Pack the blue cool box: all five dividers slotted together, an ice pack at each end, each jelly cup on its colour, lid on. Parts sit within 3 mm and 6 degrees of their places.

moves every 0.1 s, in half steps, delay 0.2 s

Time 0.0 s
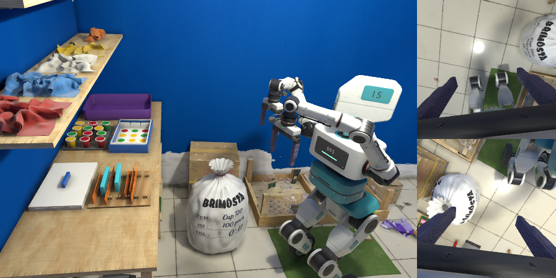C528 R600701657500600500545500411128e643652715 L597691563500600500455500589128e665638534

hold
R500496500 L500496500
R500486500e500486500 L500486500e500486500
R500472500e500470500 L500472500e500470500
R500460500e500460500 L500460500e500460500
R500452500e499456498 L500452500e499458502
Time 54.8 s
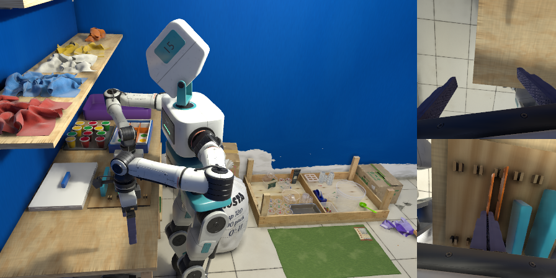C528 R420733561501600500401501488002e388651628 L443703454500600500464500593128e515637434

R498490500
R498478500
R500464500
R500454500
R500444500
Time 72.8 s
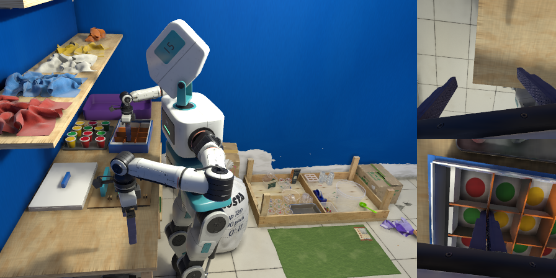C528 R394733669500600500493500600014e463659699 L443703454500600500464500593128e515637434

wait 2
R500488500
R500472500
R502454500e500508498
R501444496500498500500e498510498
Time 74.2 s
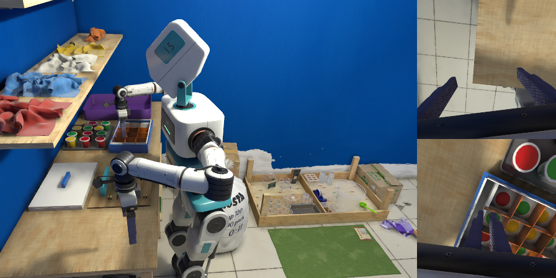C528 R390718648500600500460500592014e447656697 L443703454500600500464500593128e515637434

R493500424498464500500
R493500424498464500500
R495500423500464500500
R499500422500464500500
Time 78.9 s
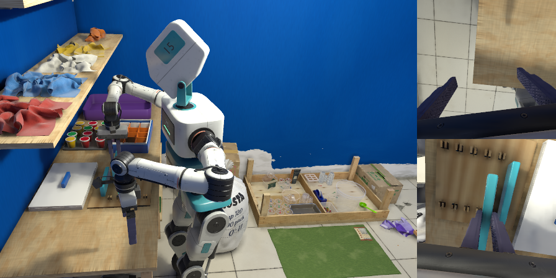C528 R399706576500600499401500490020e396638652 L443703454500600500464500593128e515637434

R468498604502534500500e554518594
R470500605502532500500e561520591
R475500606500532502500
R477500608502534502500
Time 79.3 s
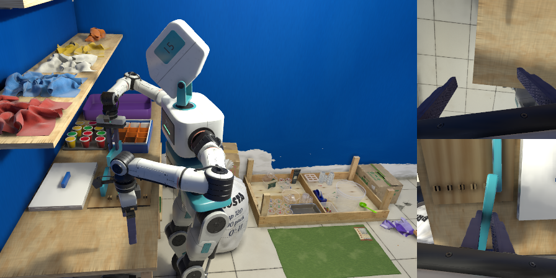C528 R392705598500600499401500514020e408641672 L443703454500600500464500593128e515637434

R481500609502534500500
R483498608502534500500
R490498609502534500500
R492498608502534500500
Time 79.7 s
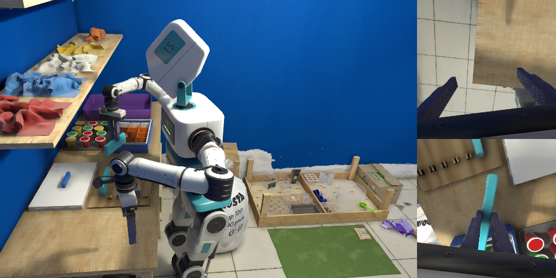C528 R388705622500600499408500539020e425648687 L443703454500600500464500593128e515637434

R494500608500532500500
R497500607500532500500
R500498611502534500500e568530522
R502498610502534500500e563530517
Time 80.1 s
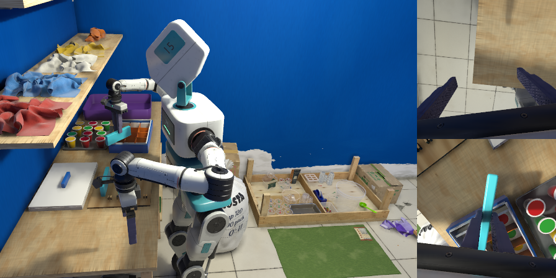C528 R387705646500600499421501561020e442654696 L443703454500600500464500593128e515637434

R504500608502534502500
R506500607502532500500e554504510
R508498607502532500500e551488509
R508498609502534500500e549476507
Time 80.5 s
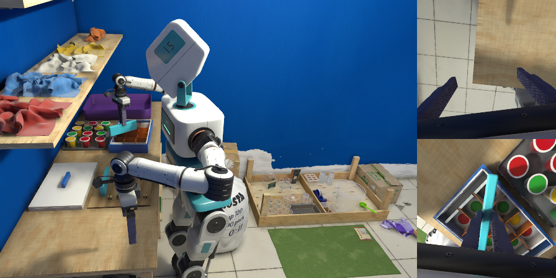C528 R389706670500600499439501579020e455659698 L443703454500600500464500593128e515637434

R508498609502534502500e540468505
R508498609502534502500
R506498607500534502500
R506498607500532500500
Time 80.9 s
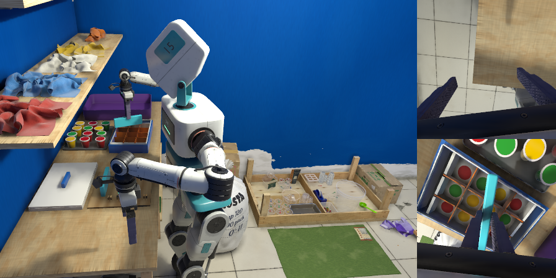C528 R391705694500600500461500592020e464654699 L443703454500600500464500593128e515637434

R508500609502532500500
R509504603502532500500e492500502
R507516576502526500500e492504502
R502528545502518500500e496504501
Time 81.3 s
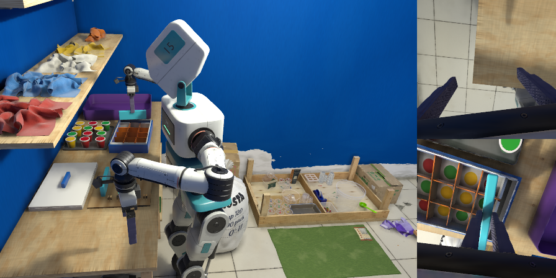C528 R393706718500600499485501599020e464653699 L443703454500600500464500593128e515637434

R498522519e498502500
hold
hold
hold
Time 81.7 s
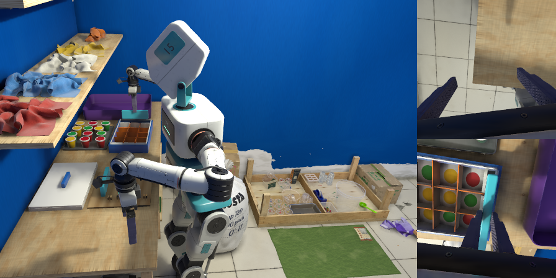C528 R394710724500600500493500600020e464653699 L443703454500600500464500593128e515638434

R500504498
R499510496500500502500
R500516498
R500518500
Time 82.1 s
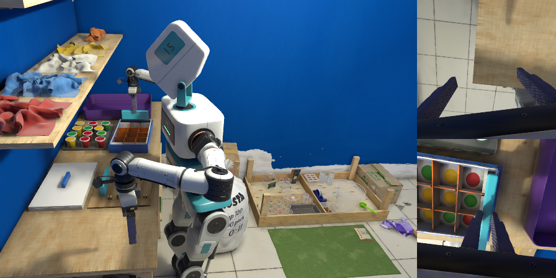C528 R393711724500600500493500600020e464653699 L443703454500600500464500593128e515638434

R500514502
R501510504
R501512504
R500518502
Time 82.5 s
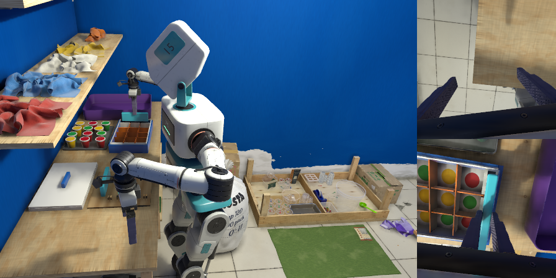C528 R393715724499600500493500600020e465653699 L443703454500600500464500593128e515638434

R500528500
R500536498
R500534498
R500528498e498510498
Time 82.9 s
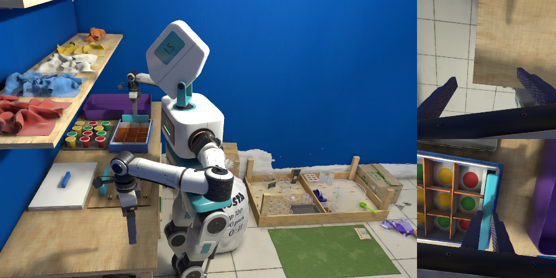C528 R393721724500600500493500600020e465654699 L443703454500600500464500593128e515638434

R500518498
R500510500500500500511
hold
hold
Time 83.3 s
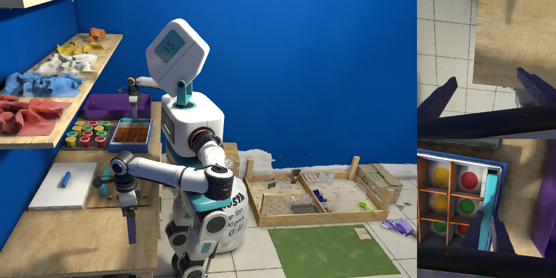C528 R393725724499600500493500600020e465655699 L443703454500600500464500593128e515636434

hold
hold
hold
R500500500
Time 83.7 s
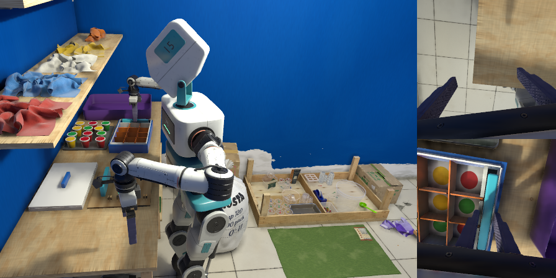C528 R393725724500600500493500600031e465655699 L443703454500600500464500593128e515637434

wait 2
R500490500
R499478494
R499468469500492500500
R497466441500484500500
